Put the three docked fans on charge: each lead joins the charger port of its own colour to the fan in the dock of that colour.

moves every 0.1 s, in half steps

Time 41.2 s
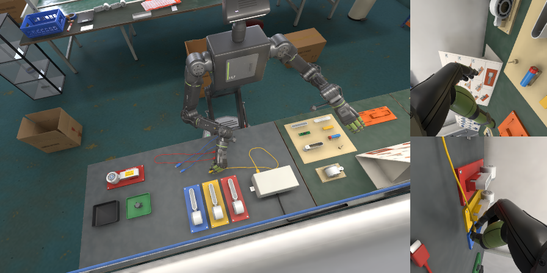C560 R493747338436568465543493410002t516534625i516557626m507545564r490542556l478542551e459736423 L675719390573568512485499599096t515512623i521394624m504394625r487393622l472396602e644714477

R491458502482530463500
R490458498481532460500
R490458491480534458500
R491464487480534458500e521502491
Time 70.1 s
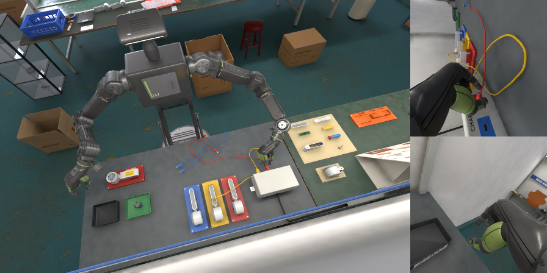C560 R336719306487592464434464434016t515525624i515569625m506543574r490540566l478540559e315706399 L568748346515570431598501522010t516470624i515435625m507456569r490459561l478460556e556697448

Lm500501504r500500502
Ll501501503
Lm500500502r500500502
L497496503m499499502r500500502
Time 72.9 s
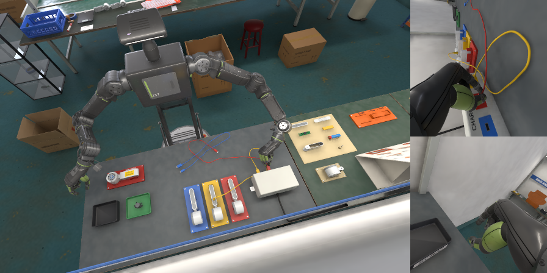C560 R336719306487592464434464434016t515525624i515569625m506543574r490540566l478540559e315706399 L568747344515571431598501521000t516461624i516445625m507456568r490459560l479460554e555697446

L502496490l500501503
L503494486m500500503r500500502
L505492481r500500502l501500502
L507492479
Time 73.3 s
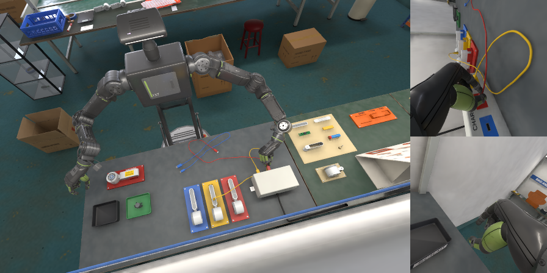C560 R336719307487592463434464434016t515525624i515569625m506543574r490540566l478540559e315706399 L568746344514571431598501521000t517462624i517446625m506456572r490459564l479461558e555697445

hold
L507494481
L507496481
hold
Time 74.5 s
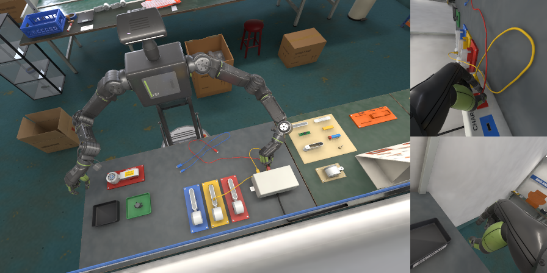C560 R336719307487592463434464434016t515525624i515569625m506543574r490540566l478540559e315706399 L568747343514572432598501521000t518461624i517445625m506456572r490459565l479460558e555698443

L499494496t498507501i499494501
L498494500t497512501i498488501m500500502r500501501l500500501
L498494500t498513500i498486500
L498488501t498509500i498489500
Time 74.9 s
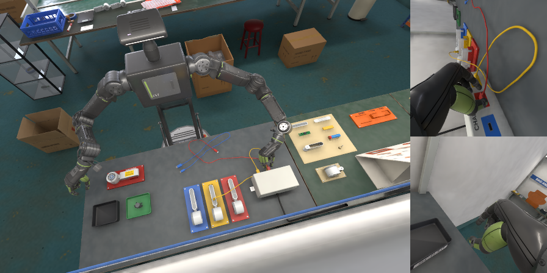C560 R336720306486592464434464434016t515525624i515569625m506543574r490540566l478540559e315706399 L568746342515570431598501521013t515473624i515434625m506456574r491460566l479461559e555697445

L497478505t500504500i500496500
L499462506t500501500i500499500
L499454506
L499454504e513472507
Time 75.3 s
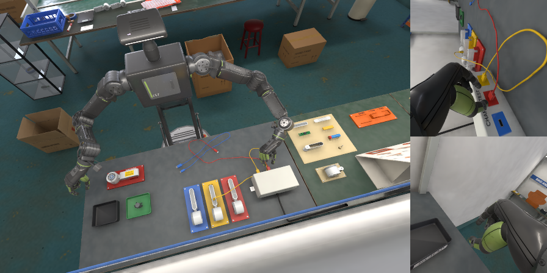C560 R336719306487592464434464434016t515525624i515569625m506543574r490540566l478540559e315706399 L568738343515570431598501522016t515475624i515432625m506456574r491460566l479461559e557694447

L499464504
L500476502
hold
hold
hold
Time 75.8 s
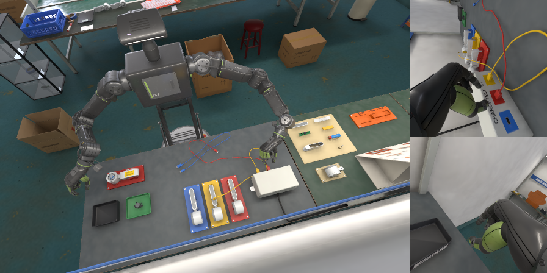C560 R336719306486592464434464434016t515525624i515569625m506543574r490540566l478540559e315706399 L568734343515570431598501522016t515475624i515432625m506456574r491460566l479461559e558691448

L487494519500496500500t500496499i500503499
L471488534498492500500t501489498i501510498m500500498r500499498l500500499
L447482538498484500500t500495499i500504499m500500499r499500500l500501500
L430478534498478500500t501490498i501510498m500500498r500500498l500500498
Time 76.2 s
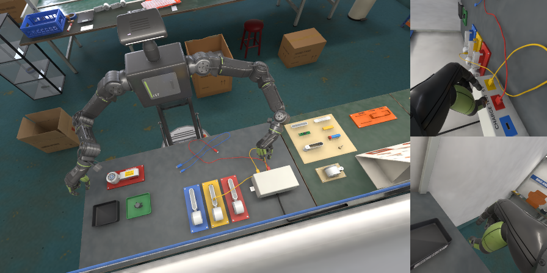C560 R336719306487592464434464434016t515525624i515569625m506543574r490540566l478540559e315706399 L562733349520570431596500528006t516468623i516438624m506456573r490460565l479461559e560685457

L429480519500480500500t499505501i499495501m500500501r500500501l500500501
L437484505500482500500
L443488496498484500500
L447488497498484500500
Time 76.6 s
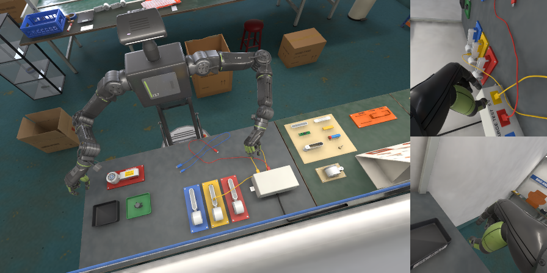C560 R336719306487592464434464434016t515525624i515569625m506543574r490540566l478540559e315706399 L549729351530569435591500542012t515472624i515434625m506456574r490460566l479461560e561674462

L448486495500484500500
L449486491500484500500
L449488489498484500500
L450490487498484500500
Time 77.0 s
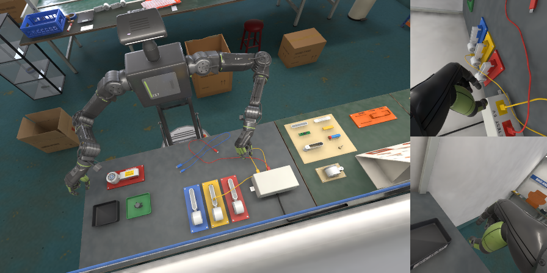C560 R336719306487592464434464434016t515525624i515569625m506543574r490540566l478540559e315706399 L538727349538569438586500552013t515473624i515434625m506456574r490460566l479461560e561676460

L454490486500484500500
L443488481500480500500
L417482471499472498500
L402480463497468497500
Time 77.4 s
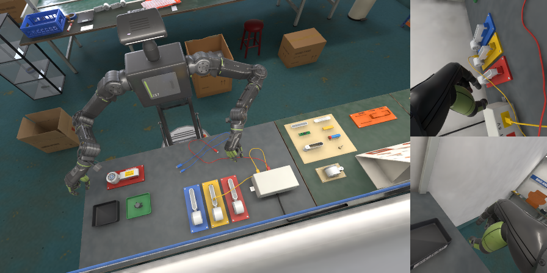C560 R336719306487592464434464434016t515525624i515569625m506543574r490540566l478540559e315706399 L527725346545569443578500562013t515473624i515434625m506456574r490460566l479461560e556695452

L408480462497470497500
L425484471499478498500
L443488481499488498500
L463494491500494500500
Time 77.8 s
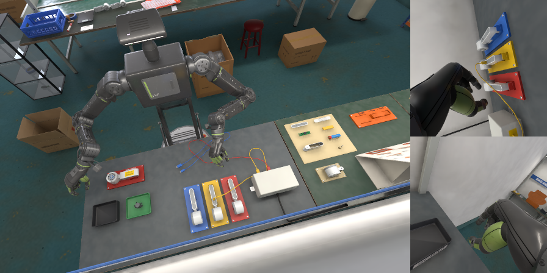C560 R336720306487592464434464434016t515525624i515569625m506543574r490540566l478540559e315706399 L508722338557567452565500576013t515473624i515434625m506456574r490460566l479461560e543713433

L484498498
hold
hold
hold
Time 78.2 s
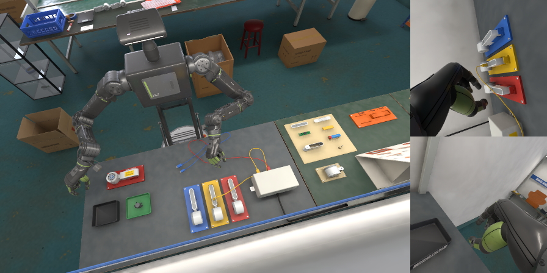C560 R336720306487592464434464434016t515525624i515569625m506543574r490540566l478540559e315706399 L506722338557568453564500577013t515473624i515434625m506456574r490460566l479461560e541715431

hold
L501498502
L503500503
hold
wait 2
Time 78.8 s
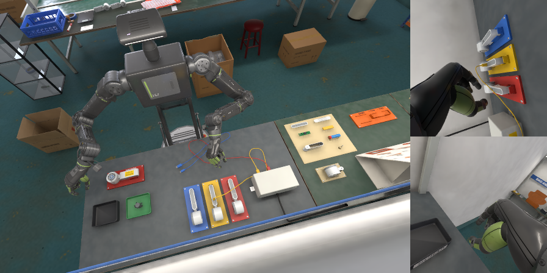C560 R336720306487592464434464434016t515525624i515569625m506543574r490540566l478540559e315706399 L506722338557568453564500577013t515473624i515434625m506456574r490460566l479461560e541714431

L501498502 B497501500
B486504499
B475508498
B471510498
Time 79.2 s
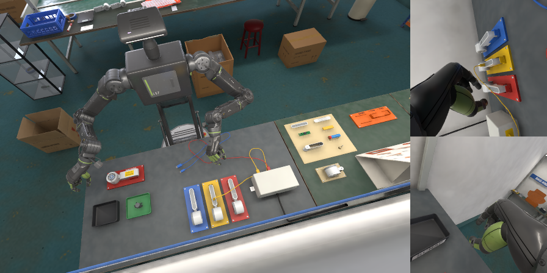C560 R336720313487592464434465434016t515525624i515569625m506543574r490540566l478540559e315706406 L506722344557568453564500577013t515473624i515434625m506456574r490460566l479461560e542714437

B478507499
hold
hold
hold
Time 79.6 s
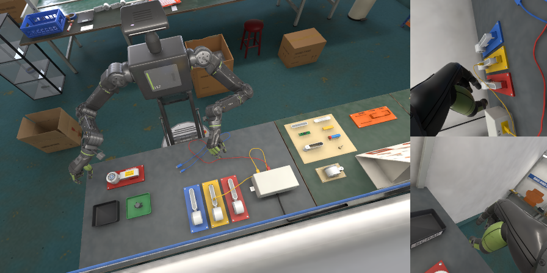C560 R336719318486592464434464434016t515525624i515569625m506543574r490540566l478540559e316706411 L507722349556568453564500577013t515473624i515434625m506456574r490460566l479461560e542714442

L500502492
hold
hold
hold
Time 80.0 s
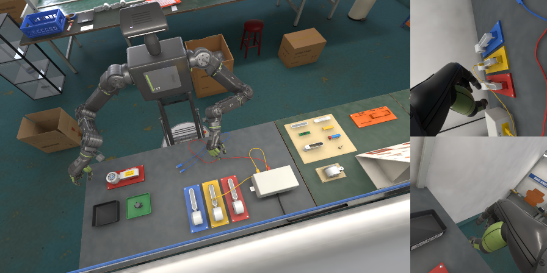C560 R336719318486592464434464434016t515525624i515569625m506543574r490540566l478540559e315706411 L507722349556568453564500577013t515473624i515434625m506456574r490460566l479461560e542714442

hold
hold
hold
L496508517
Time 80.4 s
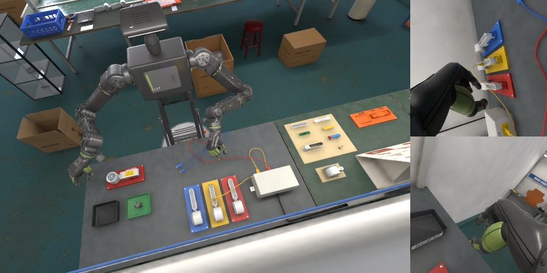C560 R336720317486592464434464434016t515525624i515569625m506543574r490540566l478540559e316706411 L507722349557568453564500577013t515473624i515434625m506456574r490460566l479461560e542714442

L489520536
L483534551499500498500
L479544559
L475554566499500498500
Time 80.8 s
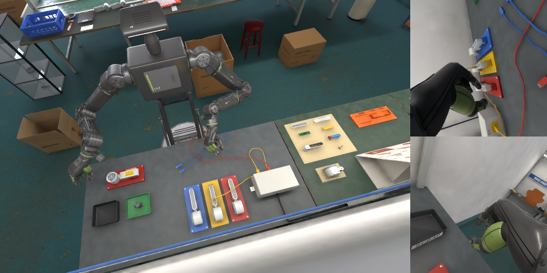C560 R336720318486592464434464434016t515525624i515569625m506543574r490540566l478540559e316706411 L503730360557567452564500577013t515473624i515434625m506456574r490460566l479461560e541717451

L474562570497500497500
L478562565
L483558551499500498500
L488548532
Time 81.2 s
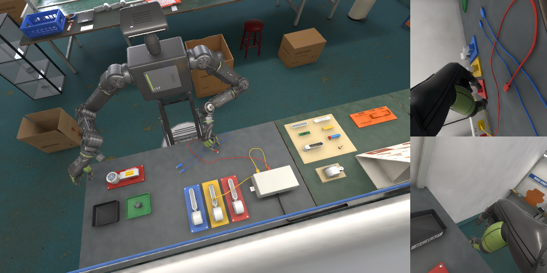C560 R336719318486592464434464434016t515525624i515569625m506543574r490540566l478540559e316706411 L498744372559565451564500577013t515473624i515434625m506456574r490460566l479461560e539720465

L493538521
L498522510
hold
hold
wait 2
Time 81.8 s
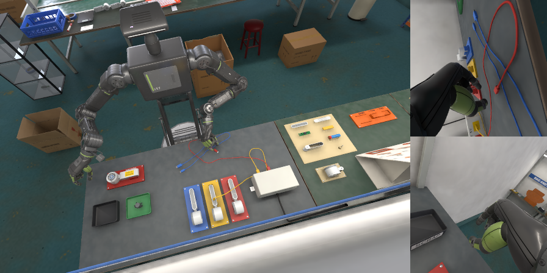C560 R336720318486592464434464434016t515525624i515569625m506543574r490540566l478540559e316706411 L497748373559565451564499577013t515473624i515434625m506456574r490460566l479461560e537721469

L502498500498500500500
hold
L502498500
hold
hold
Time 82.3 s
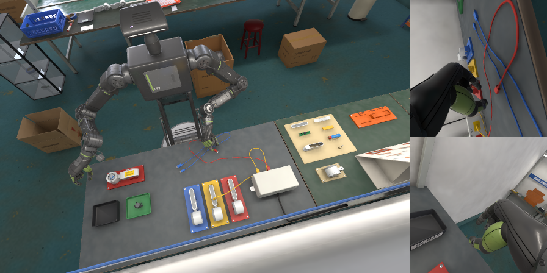C560 R336720318486592464434464434016t515525624i515569625m506543574r490540566l478540559e316706411 L497747373559564451564500577013t515473624i515434625m506456574r490460566l479461560e537721469

L499514504
L497530505500502500500
L497538505
L497534503
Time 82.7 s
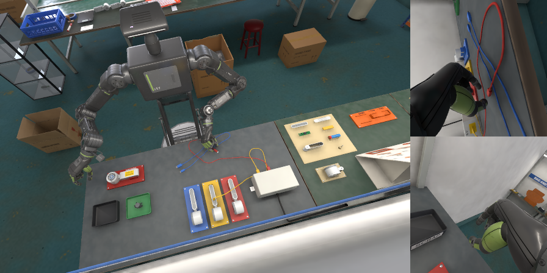C560 R336720318486592464434464434016t515525624i515569625m506543574r490540566l478540559e316706411 L497754374559564450565500576013t515473624i515434625m506456574r490460566l479461560e536722471

L500526502
L501518502
hold
L500502500
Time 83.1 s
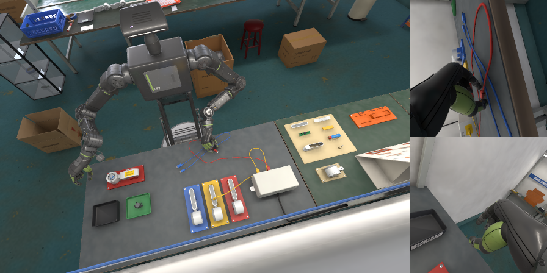C560 R336720318486592464434464434016t515525624i515569625m506543574r490540566l478540559e316706411 L497757374559564450565500576013t515473624i515434625m506456574r490460566l479461560e535723472

hold
hold
L504498499t500495500i500503500
L505498497
Lt500495500i500503500
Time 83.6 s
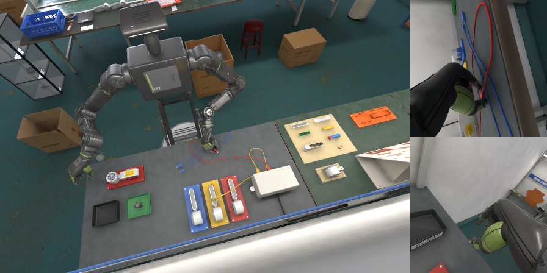C560 R336720318486592464434464434016t515525624i515569625m506543574r490540566l478540559e316706411 L497757373559564450565500576009t515469624i515436625m506456574r490460566l479461560e535723472

Lt500496500i500504500
L502502500t500497500
L502504500t500497500i500504500
L501508502t500496500i500504500
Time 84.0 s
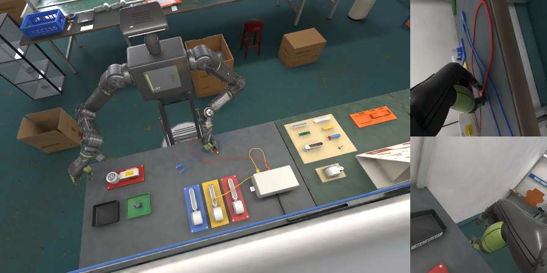C560 R336719318486592464434464434016t515525624i515569625m506543574r490540566l478540559e316706411 L497757373559564450565500576003t515465624i515439625m506456574r490460566l479461560e535723472

L501512502502500500500i500504500
L503514503t500499500i500502500
Lt501498499i501503499m500500499r500500499l500500498
Lm500500498r500500498
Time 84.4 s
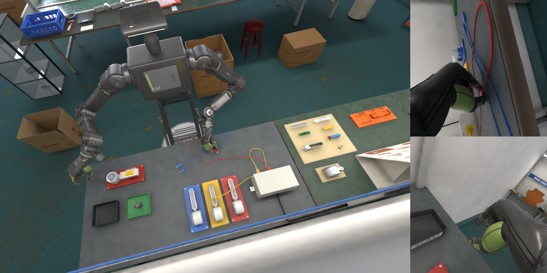C560 R336719318487592464434464434016t515525624i515569625m506543574r490540566l478540559e316706411 L497757373558563449565501576002t514465625i515440626m506456574r490460566l479461559e535723472

Lt501495499i501504499m500500497l500500498
Lt501494499i501506499r500500498
Lt502489497i502511497m500500497r500499498l501500498
L503512503t502484494i503517494m500500497r500500497l501499498
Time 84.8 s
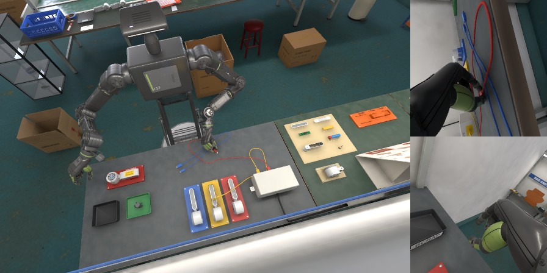C560 R336719318487592464434464434016t515525624i515569625m506543574r490540566l478540559e316706411 L497757373558563449565501576001t515464624i515440626m507456571r490460563l479461557e535723472

L503506503t502483494i503518493m500500497r500500497l501499498
L503500503m500500497r500500497l500500498
L503494503m500500497r500500497l500500498
L503486503i503518493m500500497l500500498
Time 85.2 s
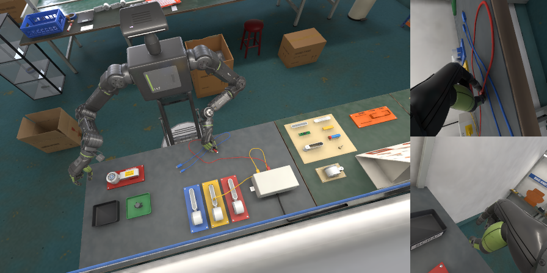C560 R336720318486592464434464434016t515525624i515569625m506543574r490540566l478540559e316706411 L497757373558564450565500576000t515463624i516441625m507456567r490460559l479460554e535723472

L502476500t501489497i502513496m500500497r500499498l500499498
L500470500t501493498i501509497m500500497l500499498
L500466500r499499499
L502464500r499499499l500499499
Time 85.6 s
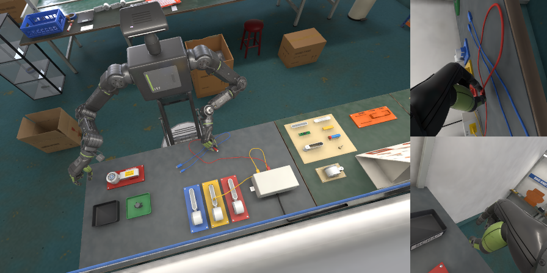C560 R336719318486592464434464434016t515525624i515569625m506543574r490540566l478540559e316706411 L497751373558564450565500576001t515464625i516441625m507456563r490459557l478459552e537722470

L501476502
hold
hold
L502500500
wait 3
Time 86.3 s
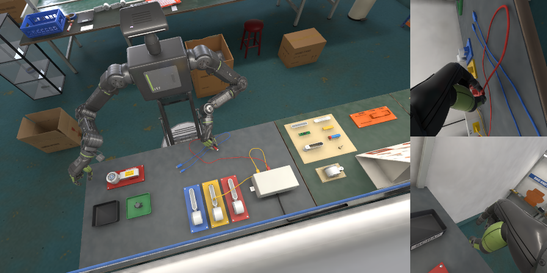C560 R336720318486592464434464434016t515525624i515569625m506543574r490540566l478540559e316706411 L497748373558564450565500576001t515464625i516441625m507456563r490458557l478458551e537721469

L506486491496492507500
L509472480490482516500
L512464470484472525500
L513464464480464532500e462532488
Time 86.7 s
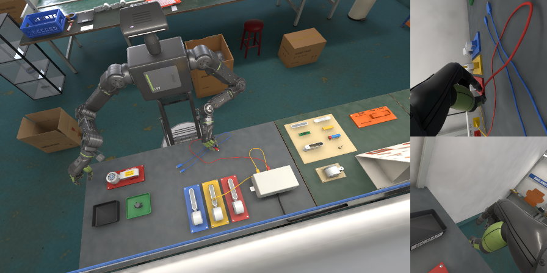C560 R336719318486592464434464434016t515525624i515569625m506543574r490540566l478540559e316706411 L499744369557567453555512583001t515464625i516441625m507456563r490458557l478458551e534724468

L516466463479460534500e452536484
L517468463477458535500e441538481
L517470463477458535500t502490497r500499500
L517474463477458535500
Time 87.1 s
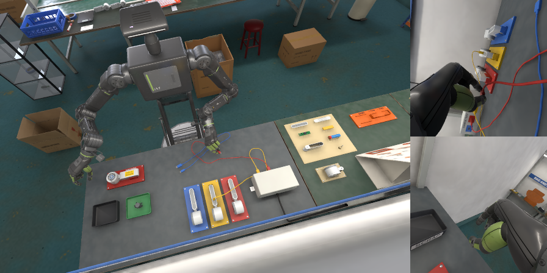C560 R336720318486592464434464434016t515525624i515569625m506543574r490540566l478540559e316706411 L502737361552575458521536591001t515464625i516441625m507456563r490458557l478458551e522732464

L518476461477458535500
L518476461477458535500
L518478461477458535500
L517482463479458536500t501491497i501508498e435516455
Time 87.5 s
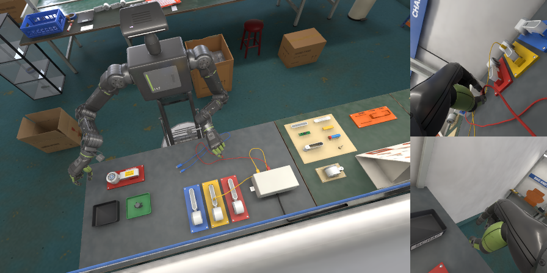C560 R336720318486592464434464434016t515525624i515569625m506543574r490540566l478540559e316706411 L505733353543581460481552583001t515464625i516441625m507456563r490457557l478458551e506739457

L517484463479458536500e466504446
L519484464477458535500e497494439
L519486464477458535500t501492498e512486435
L519488464479458536500e515482434
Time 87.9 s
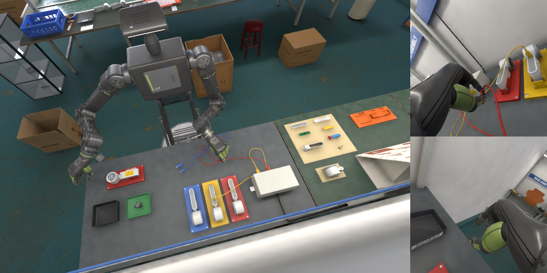C560 R336720318486592464434464434016t515525624i515569625m506543574r490540566l478540559e316706411 L508730345533584458443553562000t515463624i516440626m507456563r490457557l478458551e503738444

L520488462479458536500m500500501e515478434
L518490461477458535500e515474434
L518492461477458535500e510474436
L520494462477458535500e485480443
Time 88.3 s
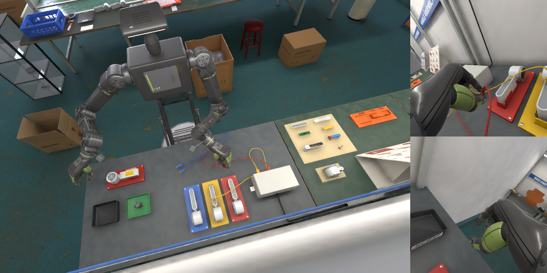C560 R336720318486592464434464434016t515525624i515569625m506543574r490540566l478540559e316706411 L512729335525585453415542531000t515464625i516441626m507456564r490457557l478458551e506733430

L520496462478458538500e462484447
L518498459476458537500
L519502457477458535500
L519506457479460534500
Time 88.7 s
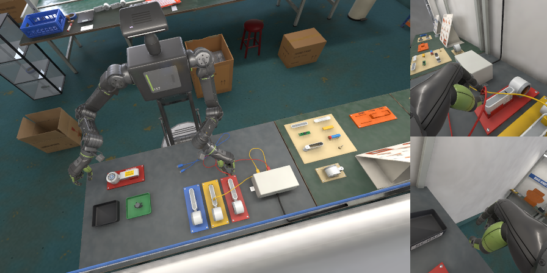C560 R336720318486592464434464434016t515525624i515569625m506543574r490540566l478540559e316706411 L516729326518582445402519497000t515464625i516441626m507456564r490457557l478458551e497729419

L518508461480464532500t502490497i502510497m500499500e474474454
L515512467483470527500t502491497e497474462
L513512474489480518500t501491497e503478472
L509510482493488511500t501490497e499484481
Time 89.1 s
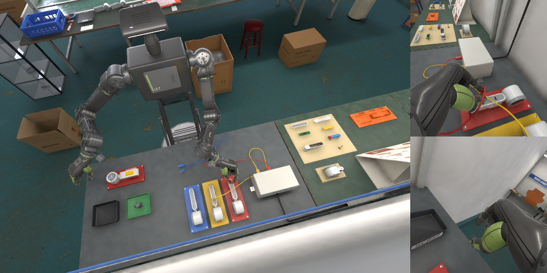C560 R336720318486592464434464434016t515525624i515569625m506543574r490540566l478540559e316706411 L519732318515578439404498474001t515464624i516441626m507455564r490457557l478458551e494724411

L504506491t501491497i501509497
L502502499
hold
hold
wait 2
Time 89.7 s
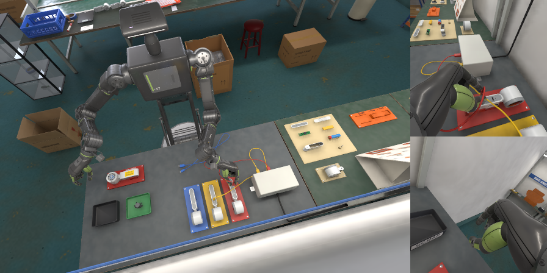C560 R336720318486592464434464434016t515525624i515569625m506543574r490540566l478540559e315706411 L519733316515578439404496472001t515464624i516441626m507455564r490457557l478458551e494723410

hold
L501498504
hold
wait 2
L503498488502500500500e510486486
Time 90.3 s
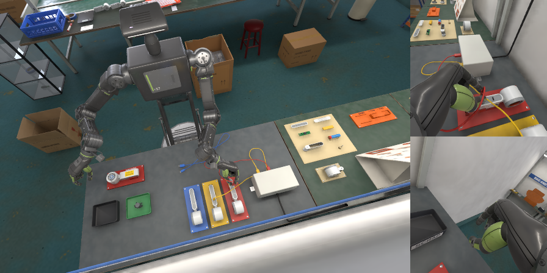C560 R336720318486592464434464434016t515525624i515569625m506543574r490540566l478540559e315706411 L519733316515578439404496472001t515464624i516441626m507455564r490457557l478458551e494723410

L506500477506500501500e517472473
L507502471506498501500e510468467
L506506475506498501500
L503506480504500501500
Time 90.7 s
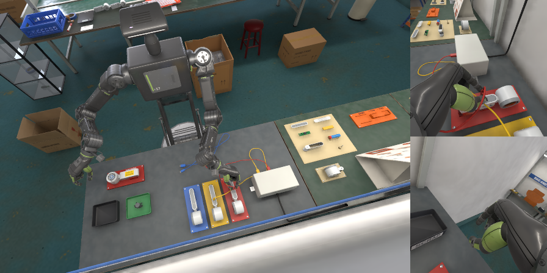C560 R336720317486592464434464434016t515525624i515569625m506543574r490540566l478540559e316706411 L520734310515580442404496471001t515464624i516441626m507455564r490457557l478458551e495717404

L504508484502500500500
L504510491
L503510497
L502510500
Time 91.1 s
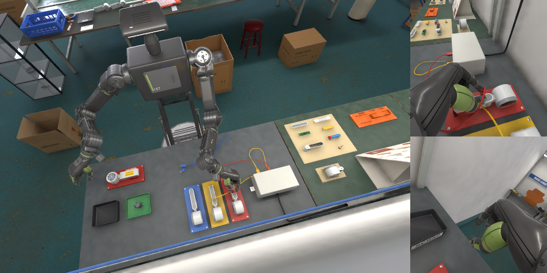C560 R336720318486592464434464434016t515525624i515569625m506543574r490540566l478540559e315706411 L520736308515581443404497471001t515464624i516441626m507455564r490457557l478458551e495715402

L500508502
L500508502
L501508502
L501508502
